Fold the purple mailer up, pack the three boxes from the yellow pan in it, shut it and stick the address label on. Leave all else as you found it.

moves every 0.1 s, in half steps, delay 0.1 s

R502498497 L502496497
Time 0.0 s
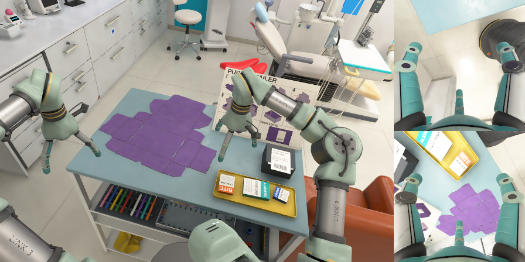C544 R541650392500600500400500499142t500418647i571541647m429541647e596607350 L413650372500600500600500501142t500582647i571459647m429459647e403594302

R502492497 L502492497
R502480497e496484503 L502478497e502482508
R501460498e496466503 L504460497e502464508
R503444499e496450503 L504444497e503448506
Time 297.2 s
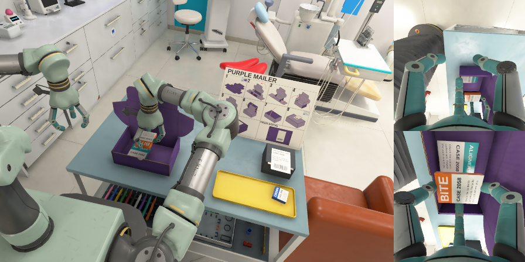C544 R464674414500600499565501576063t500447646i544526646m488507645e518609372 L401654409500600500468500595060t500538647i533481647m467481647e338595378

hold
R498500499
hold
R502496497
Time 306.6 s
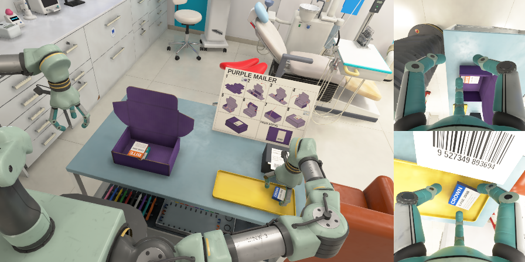C544 R594697375500600500585500447076t500454646i540523646m460523646e578628307 L402654409500600500468500595060t500538647i533481647m467481647e338595378

hold
hold
hold
Rt500504500i497498500m504498500
Rt500505500i496497500
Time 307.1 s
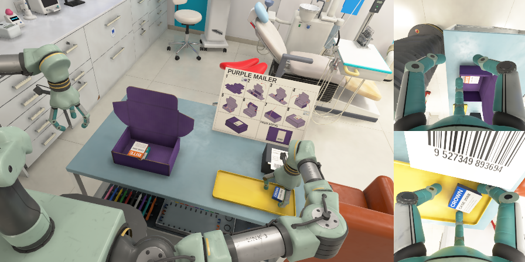C544 R594698375500600500585500447075t500455646i539523646m461523646e578628306 L402653409500600500468500595060t500538647i533481647m467481647e338595378

Rt500505500i496497500m504498500
Rt500505500i496497500m504498500
Rt500505500i496498500m504498500
Rt500505500i496498500m504498500
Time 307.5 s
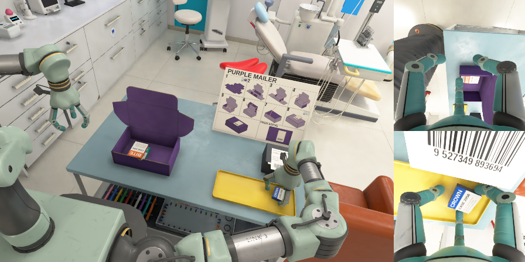C544 R594698375500600500585500447063t500461646i535520646m466520647e578628306 L402653409500600500468500595060t500538647i533481647m467481647e338595378

Rt500505500i496498500m504497500
Rt500505500i499500500m501499500
Rt500504500i500501500m500501500
Rt500504500m500501500
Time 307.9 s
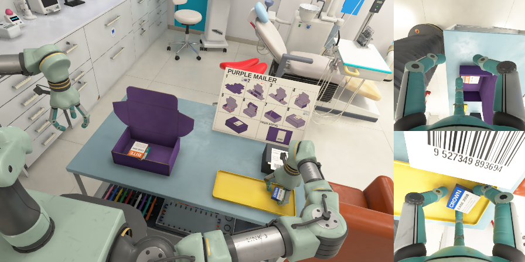C544 R594698375500600500585500447057t500468646i533519647m467519647e578628306 L402653409500600500468500595060t500538647i533481647m467481647e338595378

Rt500504500
Rt500504500
Rt500504500
Rt500504500
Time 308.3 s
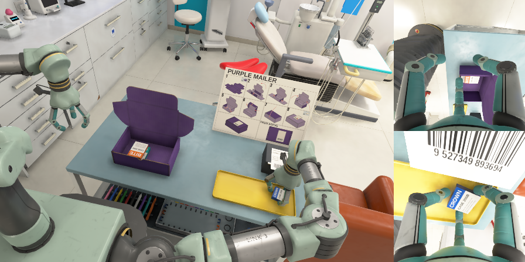C544 R594698375500600500585500447054t500473646i534520647m467519647e578628306 L402653409500600500468500595060t500538647i533481647m467481647e338595378

Rt500504500
Rt500504500
Rt500504500
Rt500499500i500499500
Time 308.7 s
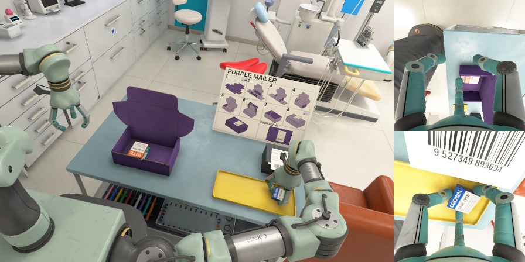C544 R594698375500600500585500447051t500477646i534520647m466519647e578628306 L402653409500600500468500595060t500538647i533481647m467481647e338595378

Rt500503499i494496499m507496499
Rt500507497i489493497m512493497
Rt500510496i485492496m515491496
hold
hold
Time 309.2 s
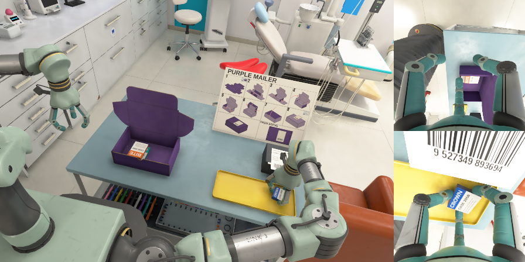C544 R594698375500600500585500447047t500478646i532518646m469517647e578628306 L402653409500600500468500595060t500538647i533481647m467481647e338595378

R500478500m514494495
R500454500
R495420504500498500500
R484400505500496500500
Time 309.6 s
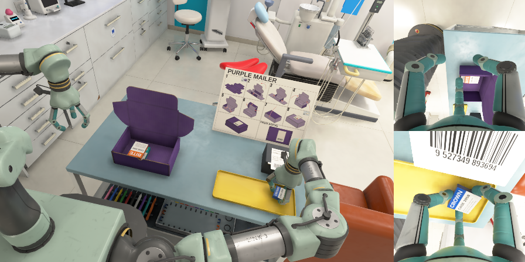C544 R594693375500600500585500447047t500478646i532517646m469517646e578626306 L402654409500600500468500595060t500538647i533481647m467481647e338595378

R464398512500484500500e490454513
R446412515500472500500
R431434521500460500500
R422452525500458500500
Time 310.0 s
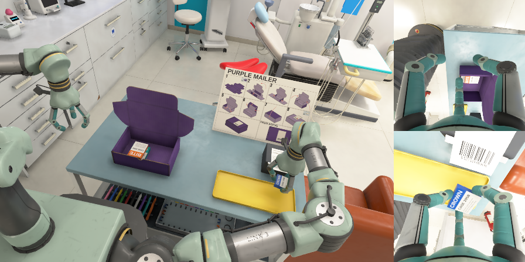C544 R588677378500600501590500457046t500478646i532517646m469517646e576619308 L402654409500600500468500595060t500538647i533481647m467481647e338595378

R414468527500456500500
R408478529499456502500
R406486530499456502500
R405492531500456500500
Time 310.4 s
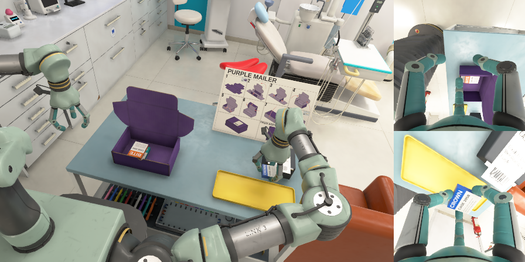C544 R572671383500600500599500484046t500478646i532517646m469517646e574615313 L402653409500600500468500595060t500538647i533481647m467481647e338595378

R403496530500456500500
R405496531500456500500
R405496531500456500500
R406498530500456500500
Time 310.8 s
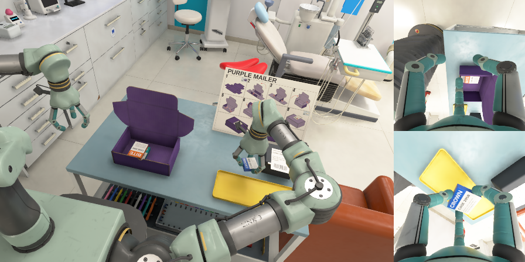C544 R555671389500600500599500512046t500478646i532517646m469517646e571612321 L402654409500600500468500595060t500538647i533481647m467481647e338595378

R405498531502456501500
R404496529501456503500
R405496531502456501500
R406496530500456500500
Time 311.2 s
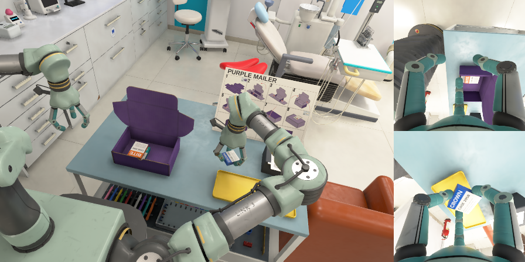C544 R538671395500600500592500539046t500478646i532517646m469517646e565610331 L402654409500600500468500595060t500538647i533481647m467481647e338595378

R406498530500456500500
R406496530500456500500
R406496530500456500500e446486564
R406496532502456501500e442486564
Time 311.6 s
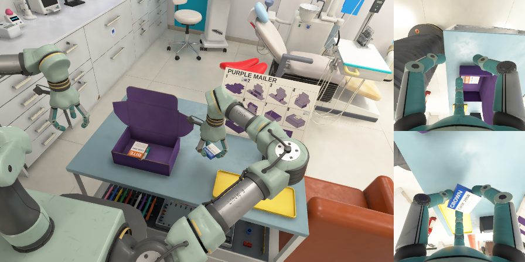C544 R521671401500600500578500563046t500478646i532517646m469517646e557607343 L402654409500600500468500595060t500538647i533481647m467481647e338595378

R407498531501458503500
R406498530501458503500
R406498530500456500500
R405498531500458500500
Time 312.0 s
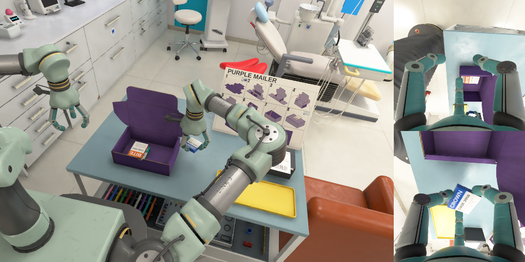C544 R503671407499600500558500582046t500478646i532517646m469517646e546606353 L401654409500600500468500595060t500538647i533481647m467481647e338595378

R398498535500466500500
R391504535502476501500
R391524535502486501500
R400538531
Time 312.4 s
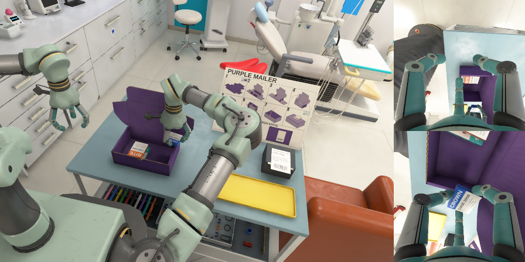C544 R484672414500600500540500592046t500478646i532517646m469517646e531606364 L401654409500600500468500595060t500538647i533481647m467481647e338595378

R434534520
hold
hold
hold
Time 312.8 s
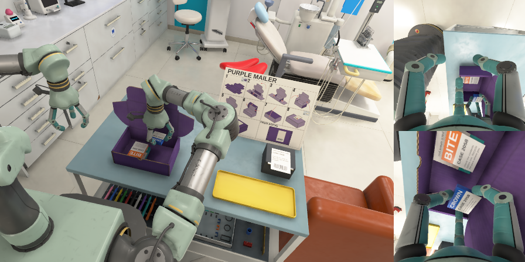C544 R473677418500600500538500592046t500478646i532517646m469517646e524609369 L401654409500600500468500595060t500538647i533481647m467481647e338595378

hold
hold
R499498497
R501516498
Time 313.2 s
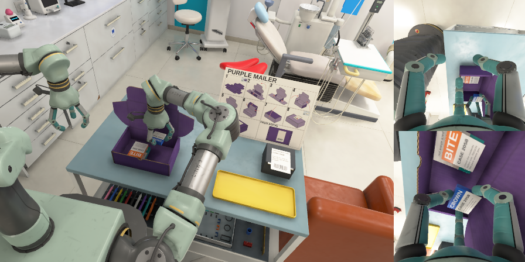C544 R473677418500600500538500592046t500478646i532517646m469517646e524609369 L401654409500600500468500595060t500538647i533481647m467481647e338595378

R501546498
R502574497
R502586497
R504574497
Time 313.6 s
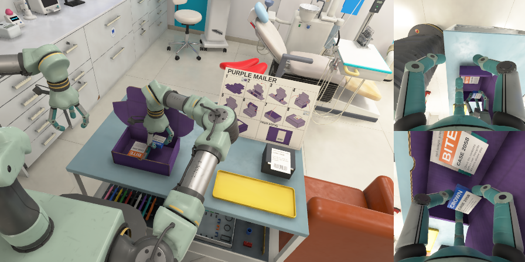C544 R473686418500600500539500592046t500478646i532517646m469517646e525616371 L401654409500600500468500595060t500538647i533481647m467481647e338595378

R502554497
R502534497
R500524496
R501516498
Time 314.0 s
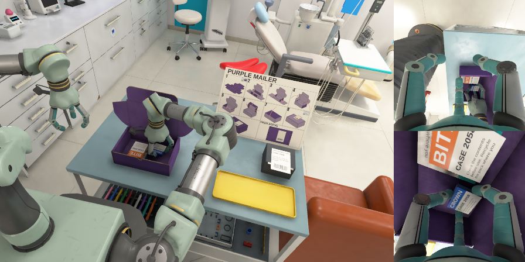C544 R474696418500600500538500592046t500478646i532517646m469517646e525621372 L401654409500600500468500595060t500538647i533481647m467481647e338595378

R501508498
hold
hold
hold
